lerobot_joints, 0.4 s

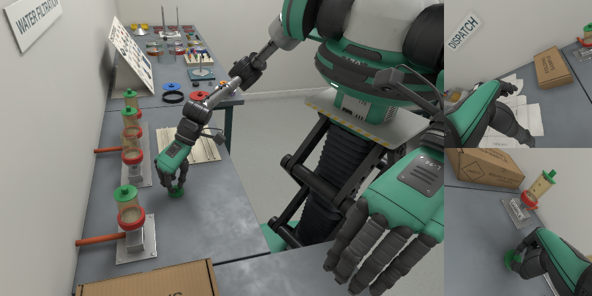R joints 14 37 -29 104 25 -60 22, 487 -191 24, 0 0 -100, 98 21 0, 4, tips 15 32 124, 16 58 126, 6 44 69, -10 41 61, -22 40 55. L joints 102 82 -93 130 66 -69 52, 440 270 287, 1 0 -100, -100 0 -1, 96, tips 15 12 123, 21 -106 124, 4 -106 125, -13 -107 122, -28 -104 102. Torso joints 326. Camera 714 330 585, -48 -64 -60, -82 57 3
{"right_j1.pos": 14.5, "right_j2.pos": 36.7, "right_j3.pos": -28.9, "right_j4.pos": 103.8, "right_j5.pos": 24.6, "right_j6.pos": -60.1, "right_j7.pos": 22.4, "right_grip.pos": 4, "right_thumb_x.pos": 15.3, "right_thumb_y.pos": 32.3, "right_thumb_z.pos": 124.2, "right_index_x.pos": 16.3, "right_index_y.pos": 57.9, "right_index_z.pos": 125.7, "right_middle_x.pos": 6.1, "right_middle_y.pos": 43.8, "right_middle_z.pos": 68.6, "right_ring_x.pos": -9.8, "right_ring_y.pos": 41.0, "right_ring_z.pos": 60.9, "right_little_x.pos": -21.6, "right_little_y.pos": 40.2, "right_little_z.pos": 55.1, "left_j1.pos": 101.6, "left_j2.pos": 82.4, "left_j3.pos": -92.8, "left_j4.pos": 130.0, "left_j5.pos": 65.8, "left_j6.pos": -69.2, "left_j7.pos": 52.2, "left_grip.pos": 100, "left_thumb_x.pos": 15.1, "left_thumb_y.pos": 12.0, "left_thumb_z.pos": 123.1, "left_index_x.pos": 21.1, "left_index_y.pos": -105.7, "left_index_z.pos": 124.2, "left_middle_x.pos": 4.0, "left_middle_y.pos": -106.3, "left_middle_z.pos": 125.3, "left_ring_x.pos": -12.5, "left_ring_y.pos": -106.8, "left_ring_z.pos": 121.6, "left_little_x.pos": -28.1, "left_little_y.pos": -104.4, "left_little_z.pos": 102.2, "t1.pos": 326.1}

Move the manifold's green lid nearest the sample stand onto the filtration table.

{"right_j1.pos": 14.5, "right_j2.pos": 36.7, "right_j3.pos": -29.0, "right_j4.pos": 103.7, "right_j5.pos": 24.6, "right_j6.pos": -60.1, "right_j7.pos": 22.4, "right_grip.pos": 9, "right_thumb_x.pos": 15.4, "right_thumb_y.pos": 28.9, "right_thumb_z.pos": 124.2, "right_index_x.pos": 16.3, "right_index_y.pos": 62.0, "right_index_z.pos": 125.4, "right_middle_x.pos": 6.1, "right_middle_y.pos": 43.9, "right_middle_z.pos": 68.5, "right_ring_x.pos": -9.9, "right_ring_y.pos": 41.2, "right_ring_z.pos": 61.5, "right_little_x.pos": -21.3, "right_little_y.pos": 40.2, "right_little_z.pos": 55.7, "left_j1.pos": 101.6, "left_j2.pos": 82.4, "left_j3.pos": -92.8, "left_j4.pos": 130.0, "left_j5.pos": 65.8, "left_j6.pos": -69.2, "left_j7.pos": 52.2, "left_grip.pos": 100, "left_thumb_x.pos": 15.1, "left_thumb_y.pos": 12.0, "left_thumb_z.pos": 123.1, "left_index_x.pos": 21.1, "left_index_y.pos": -105.7, "left_index_z.pos": 124.2, "left_middle_x.pos": 4.0, "left_middle_y.pos": -106.3, "left_middle_z.pos": 125.3, "left_ring_x.pos": -12.5, "left_ring_y.pos": -106.8, "left_ring_z.pos": 121.6, "left_little_x.pos": -28.1, "left_little_y.pos": -104.4, "left_little_z.pos": 102.2, "t1.pos": 326.1}
